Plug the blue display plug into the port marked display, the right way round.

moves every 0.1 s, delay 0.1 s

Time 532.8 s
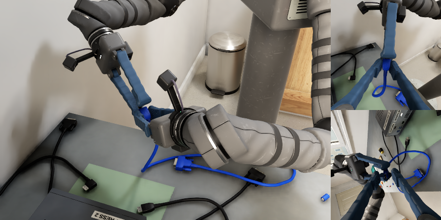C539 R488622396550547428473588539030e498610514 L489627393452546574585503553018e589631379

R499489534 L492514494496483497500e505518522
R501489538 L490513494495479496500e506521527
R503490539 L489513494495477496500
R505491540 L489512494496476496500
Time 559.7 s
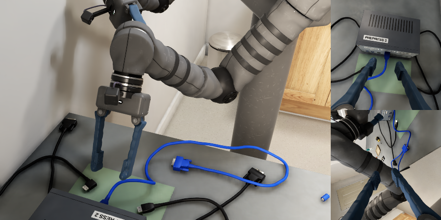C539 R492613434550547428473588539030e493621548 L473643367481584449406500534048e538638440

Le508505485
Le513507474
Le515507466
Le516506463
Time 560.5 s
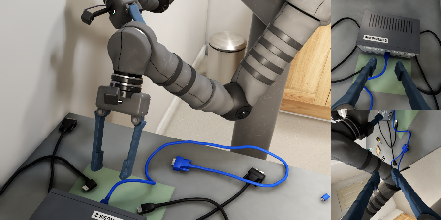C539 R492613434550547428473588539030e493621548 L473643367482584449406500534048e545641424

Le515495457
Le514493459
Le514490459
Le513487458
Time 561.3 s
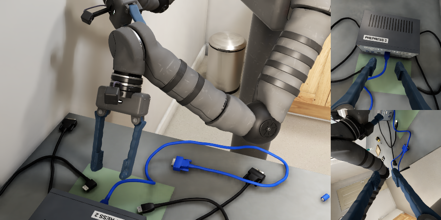C539 R492613434550547428473588539030e493621548 L472643367482584449406500534048e554635396

Le511464450
Le510459451
Le508455453
Le506453457
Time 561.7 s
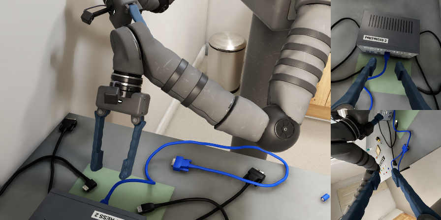C539 R492613434550547428473588539030e493621548 L472643367482584448406500534048e557624380

L504500500502501500500e506453462
L513500502504502499500e512460468
L526501504506503497500e521470473
L540501507510505494500e533476475
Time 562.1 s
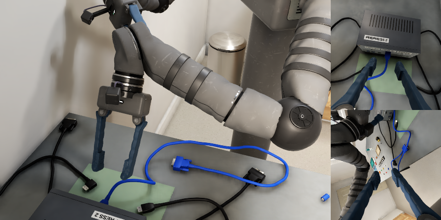C539 R492613434550547428473588539030e493621548 L474643367482584449406500535048e560609367

L553501509512507492500e543476475
L564501512515509491500e554471473
L572503514516510490500e561464474
L576504515517510489500e565455476
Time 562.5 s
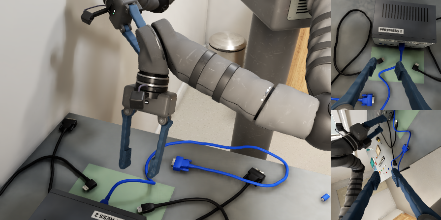C539 R492613434550547428473588539030e493621548 L489644370485591461409502541048e573601358

L578505516518510488500e566443479
L578506517518510488500
L577507519518510488500
L576510520518510489500
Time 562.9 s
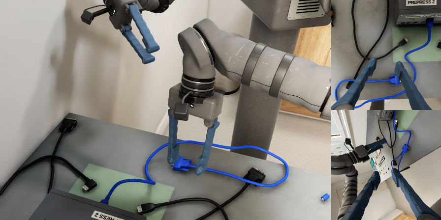C539 R492613434550547428473588539030e493621548 L519646375494598482415505553048e599575350

L573512521518510489500
L567515521517510490500e516415510
L560518521516509491500
L551521519514508492500
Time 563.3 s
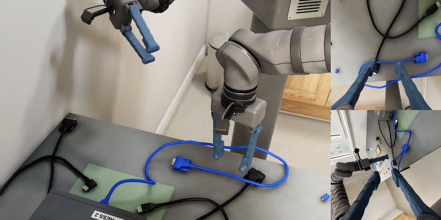C539 R492613435550547428473588539030e493621548 L540650382505600499422504562048e605548351

L541523518512507493500
L529522516510505494500
L520519513507504495500
L511512508
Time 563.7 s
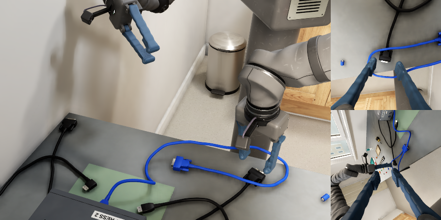C539 R492613434550547428473588539030e493621548 L556658388514598514428501569048e607544352

hold
hold
L500501501501500500500
hold
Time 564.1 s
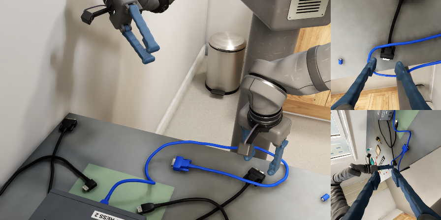C539 R492613434550547428473588539030e493621548 L558660390516598515429501570048e607545351

hold
L500507501500501500497
L501514502
L502521502500502500500
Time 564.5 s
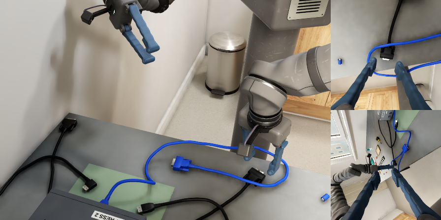C539 R492613434550547428473588539030e493621548 L557660390516597516429500570048e607545351

L502522502
L502520502
L502516501500501500500
L501510500
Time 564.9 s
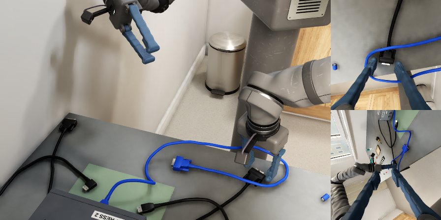C539 R492613434550547428473588539030e493621548 L558667391516597516430500572045e606552350

hold
hold
L500500500499500500486
hold
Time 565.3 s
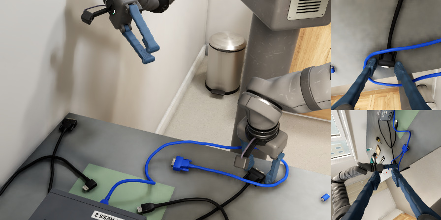C539 R492613434550547428473588539030e493621548 L558670391516597516431500572045e605554350

hold
hold
hold
hold
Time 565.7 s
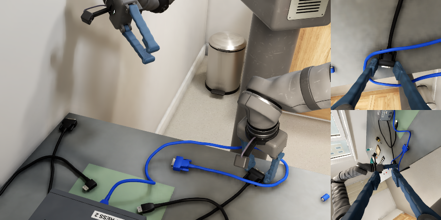C539 R492613434550547428473588539030e493621548 L558670391516597515430500572038e605554350

L499500501500500500492
L495500504500497500500
L490500508500493500500
L486500511500489500500
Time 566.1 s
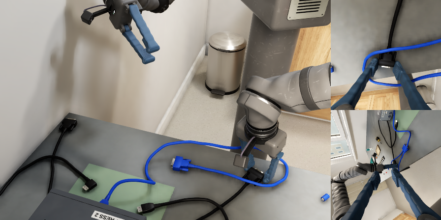C539 R492613434550547428473588539030e493621548 L557670392516597516428501570038e605556350

L484500512500488500500
L484500512500488501500
L486500511501490501510
L491500507500493500507
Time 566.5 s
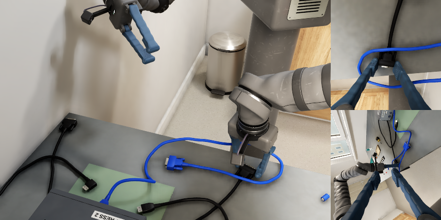C539 R492613434550547428473588539030e493621548 L553670395514597518420500561038e605560349

L495500504
hold
hold
hold
